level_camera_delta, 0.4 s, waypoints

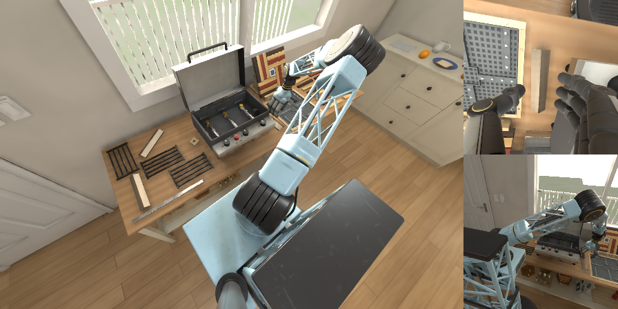R 315 831 874, -5 100 -2, -78 -5 -62, 60, tips 0 -43 176, 30 40 178, 0 41 178, -30 41 178. Base. Camera 955, 0 85 53, 100 0 0

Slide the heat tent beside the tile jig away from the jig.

R500538498500499499489t500509499i500496500m500495500r500496500 B500500500
